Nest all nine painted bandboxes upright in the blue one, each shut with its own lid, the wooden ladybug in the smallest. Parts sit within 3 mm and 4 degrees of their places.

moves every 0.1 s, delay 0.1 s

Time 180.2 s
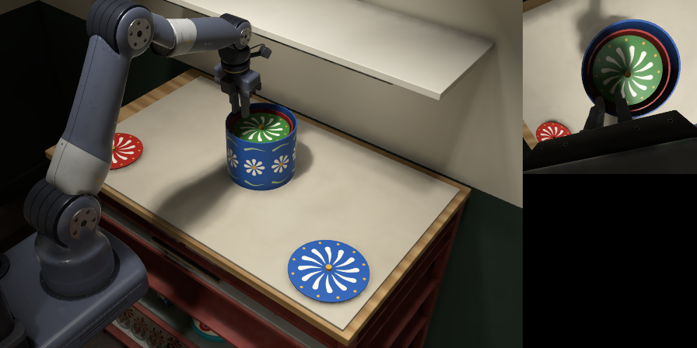C540 R483720570505600508579501439021e433625502

R446510508500493501500
R447511508500492500509
R447511509500492500500
R447512508501493500500
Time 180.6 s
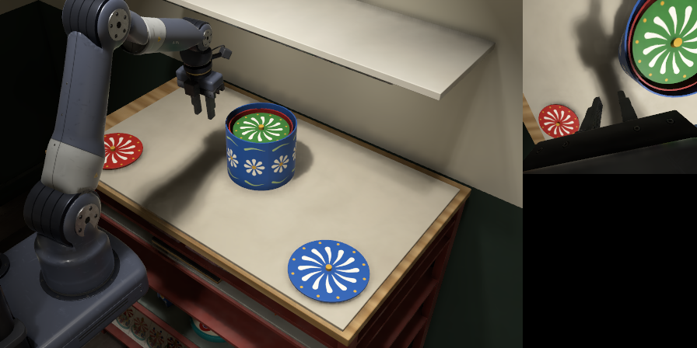C540 R459724574504600508586500448031e424623503

R447512508501493501500
R447513508500492501500
R447514509500492500500
R448514508500492500500
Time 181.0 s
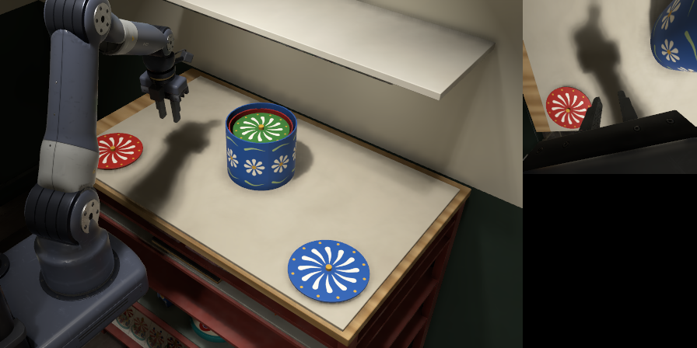C540 R436730578503600509591501458031e416623506

R448514508501493500500
R449516508501493501500
R451518508500493501500
R456520507500494500500
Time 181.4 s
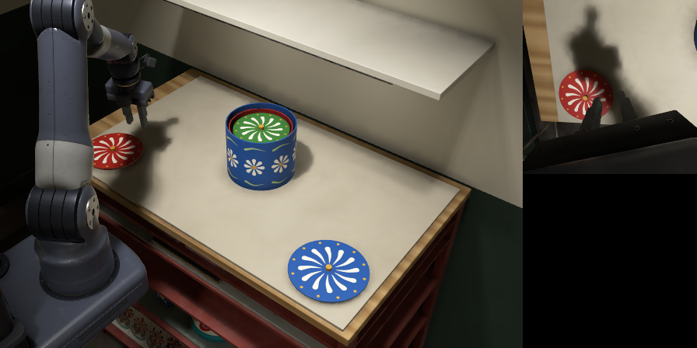C540 R417736581503599510594500467031e409624510

R464522505500495500500
R475521504501496501500
R486518502
R493515500500499500500
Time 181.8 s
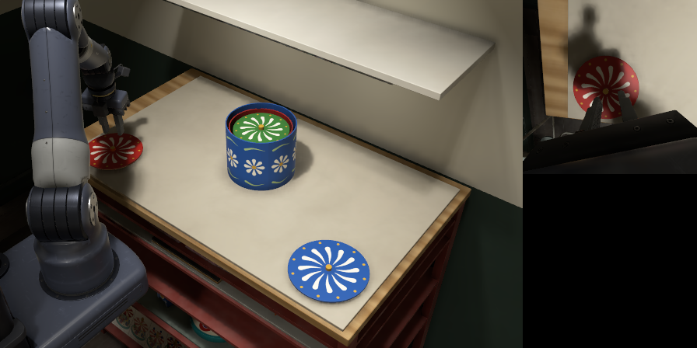C540 R400746584502599510597500475031e402630518

R497509499500499500500
R499504499
hold
hold
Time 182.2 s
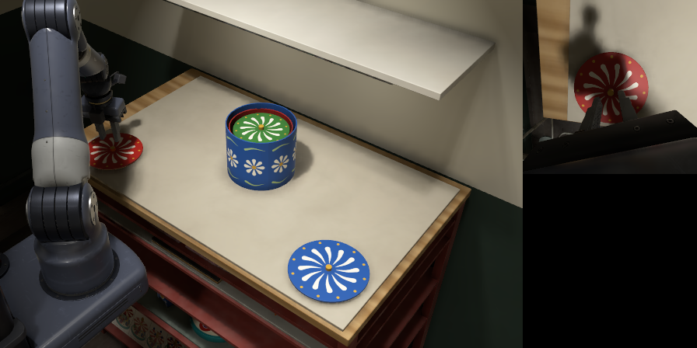C540 R399750584502600510597500476031e402631519

hold
hold
R501499499
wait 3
R500511499
R500521499500500500493
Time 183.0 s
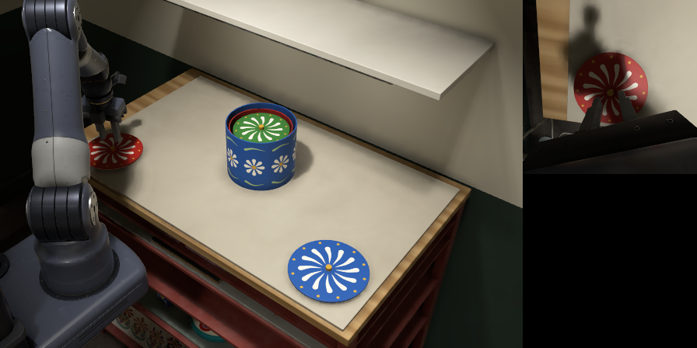C540 R399750584502599510597501476031e402631519

R500522500
R500515500
R501507499
hold
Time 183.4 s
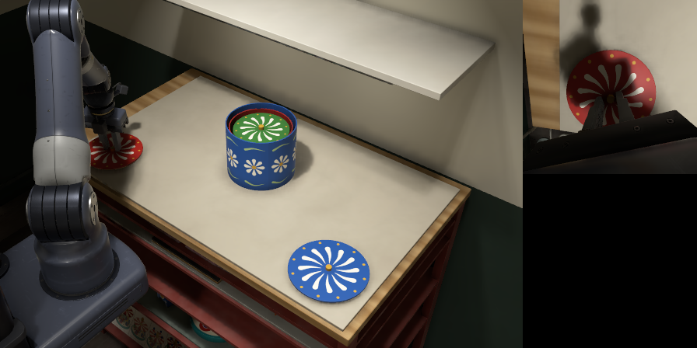C540 R399759584502600510597500476024e401635524

hold
R500500499500500500482
hold
hold
hold
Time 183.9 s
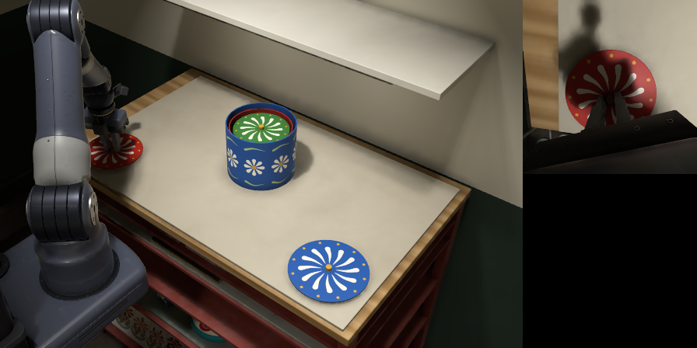C540 R399759584502600510597500476013e401635524

hold
hold
R504488498
R510476498500501500500
R520467498500503500500
